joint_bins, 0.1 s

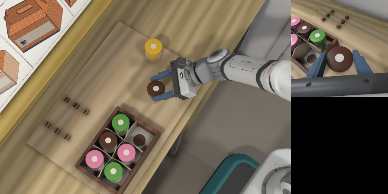R joints 16 14 128 -94 -43 -130, 564 19 164, 57 55 -60, 69 -72 0, 53. Torso joints 422. Base. Camera 313 392 1334, 21 -27 -94, -79 -62 0

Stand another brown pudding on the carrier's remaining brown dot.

119 124 130 129 131 132 107 128 128 128 128
